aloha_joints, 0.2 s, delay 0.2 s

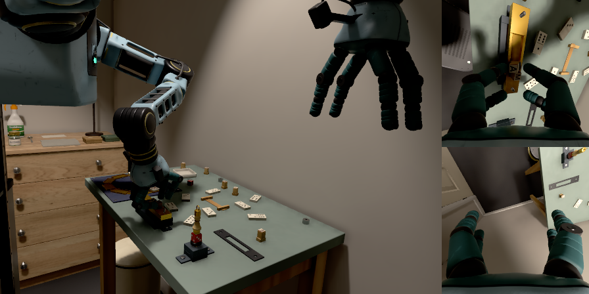R joints 103 70 -89 99 -84 102 120, 462 -360 320, 0 0 -100, 0 100 0, 112, tips 19 -66 131, 19 66 131, -19 66 131, -19 -66 131. L joints 73 2 -118 116 -124 97 148, 262 26 55, 28 28 -92, 85 38 37, 23, tips 19 20 131, 19 -20 131, -19 -20 109, -19 20 109. Torso joints 761. Base. Camera 148 -677 343, 35 92 -20, 94 -34 6
[1.275, 0.043, -2.052, 2.024, -2.159, 1.685, 2.581, 0.21, 0.019, 0.020, 0.131, 0.019, -0.020, 0.131, -0.019, -0.020, 0.109, -0.019, 0.020, 0.109, 1.792, 1.217, -1.556, 1.732, -1.458, 1.778, 2.099, 1.00, 0.019, -0.066, 0.131, 0.019, 0.066, 0.131, -0.019, 0.066, 0.131, -0.019, -0.066, 0.131, 0.761, 0.000, 0.000, 0.000]

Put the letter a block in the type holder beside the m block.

[1.274, 0.019, -2.084, 2.052, -2.223, 1.717, 2.658, 0.21, 0.019, 0.020, 0.131, 0.019, -0.021, 0.132, -0.019, -0.020, 0.110, -0.019, 0.020, 0.110, 1.792, 1.217, -1.556, 1.733, -1.458, 1.778, 2.099, 1.00, 0.019, -0.066, 0.131, 0.019, 0.066, 0.131, -0.019, 0.066, 0.131, -0.019, -0.066, 0.131, 0.761, 0.000, 0.000, 0.000]
